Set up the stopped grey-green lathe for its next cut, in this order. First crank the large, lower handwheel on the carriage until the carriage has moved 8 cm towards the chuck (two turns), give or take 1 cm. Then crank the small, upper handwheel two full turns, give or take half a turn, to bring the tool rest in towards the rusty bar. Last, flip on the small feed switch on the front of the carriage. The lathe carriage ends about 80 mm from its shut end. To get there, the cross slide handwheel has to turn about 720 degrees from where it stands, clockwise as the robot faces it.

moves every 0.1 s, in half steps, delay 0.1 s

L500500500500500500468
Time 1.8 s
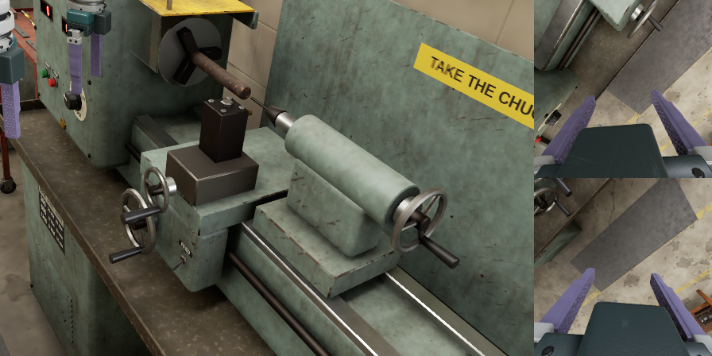C532 R428604406500600500486500401080e412565357 L433619498500600500486500401080e380567515

L508516491500494494500
L524540478498484484500
L537572461497472475500
L546596449496462466500
L547610442496456460500
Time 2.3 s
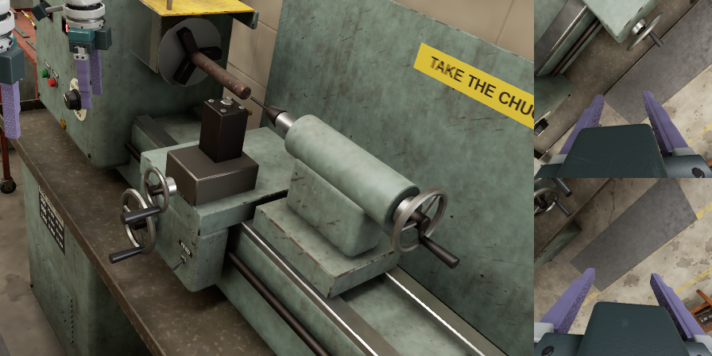C532 R428604406500600500486500401080e412565357 L437628494511599500499500400051e380575514

L544616440495454459500
L538616437495454459500
L532618434495454459500
L525614430495456459500
L518614429495456459500
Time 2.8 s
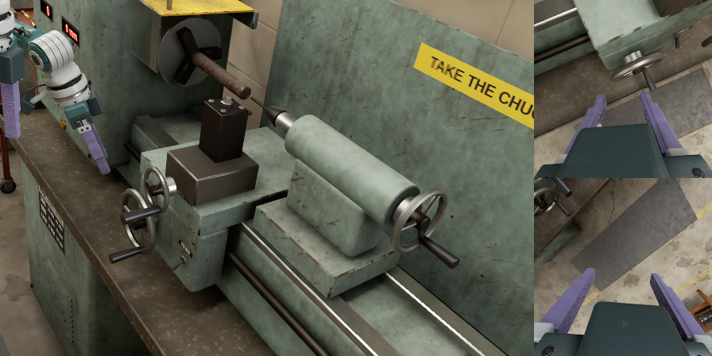C532 R428604406500600500486500401080e412565357 L447655480540591506534492406048e376598507

L513606429496458460500
L508594428496462460500
L510572432498470465500
L511552442496478469500
L510532460498488479500
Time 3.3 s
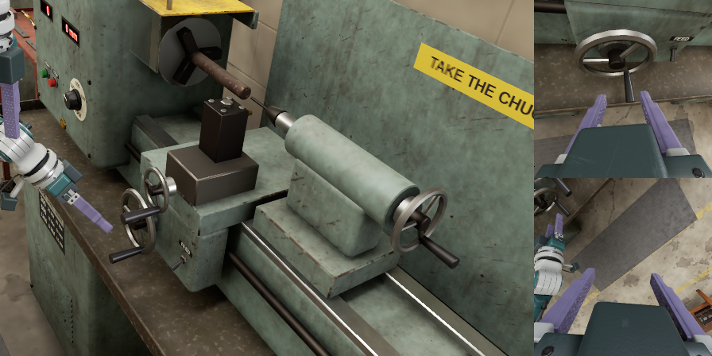C532 R428604406500600500486500401080e412565357 L450677464562576519556475421048e367621484

L504516479
L500504494500498497500
hold
hold
R500502500 L500502500
R500512500e500512500 L500512500e499510501
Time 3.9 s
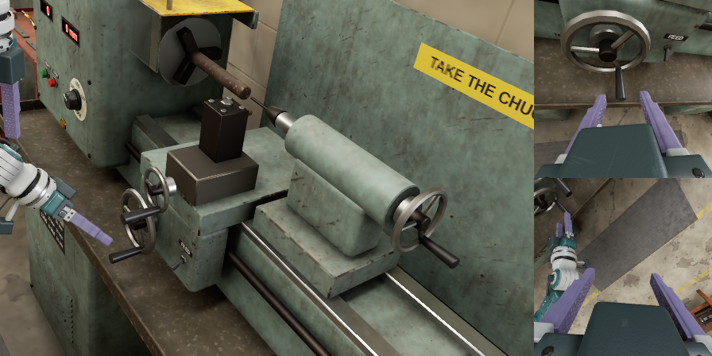C532 R428604406500600500486500401080e412565357 L451680460566572522557470423048e365624476

R500526500e500526500 L500526500e499526501
R500536500e500536500 L500536500e499538501
R500530500e500532500 L500532500e499534501
R500516500 L500518500e499518501
Le499506501
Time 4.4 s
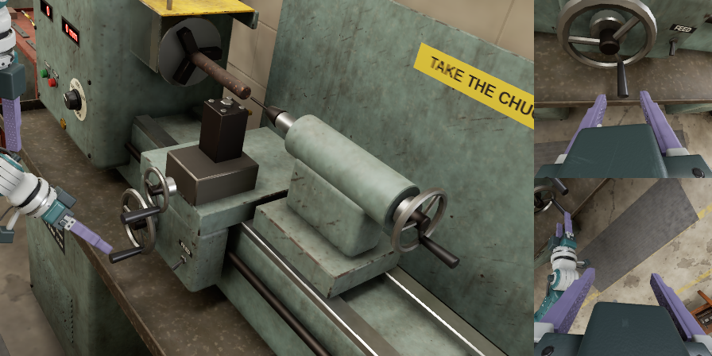C532 R428610406500600500486500401080e412571357 L451686460566572521557470423048e365630476

hold
hold
L519520507500500500497
L539542515
L554560521
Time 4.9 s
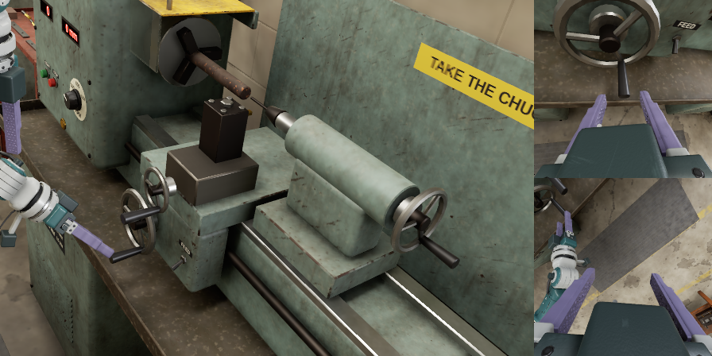C532 R428611406500600500486500401080e412571357 L453688460566572522557470423048e366631475

L556562520
L547554517
L536540512499500501497
L519522507
L509508503500500500497
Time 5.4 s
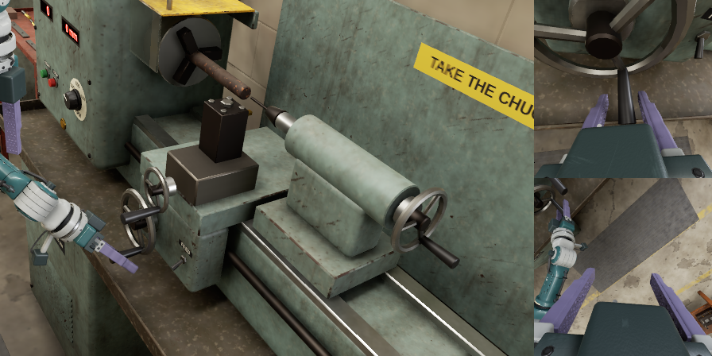C532 R428611406500600500486500401080e412571357 L464701465566572522557470424042e378631470

hold
L500500500500500500497
hold
L499500499500500500497
hold
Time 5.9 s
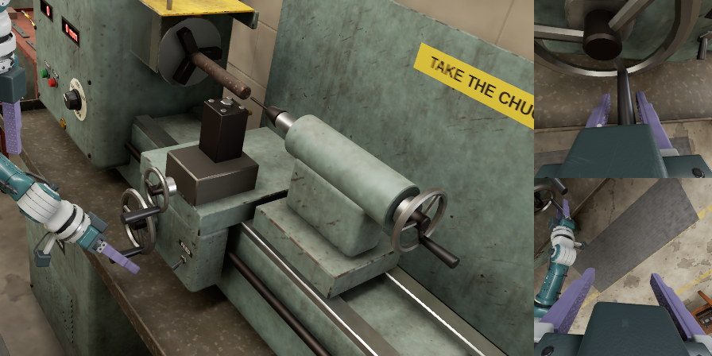C532 R428611406500600500486500401080e412571357 L464701465566572522557470424033e379631469

L499500499500500500497
hold
L500500500500500500497
hold
L500502503500500500497
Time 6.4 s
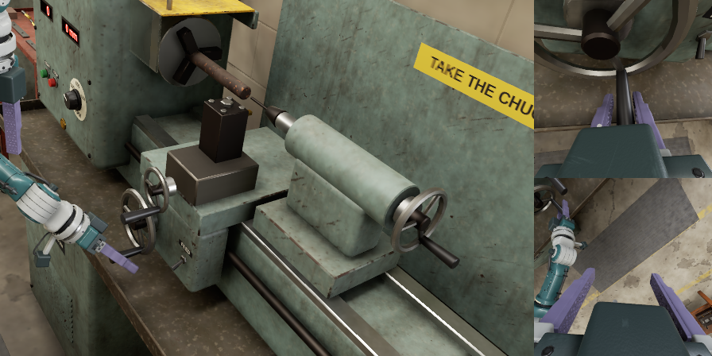C532 R428611406500600500486500401080e412571357 L464701464566572522557470423027e379631469

hold
L497502506500500500497
hold
L494502506501500501497
hold
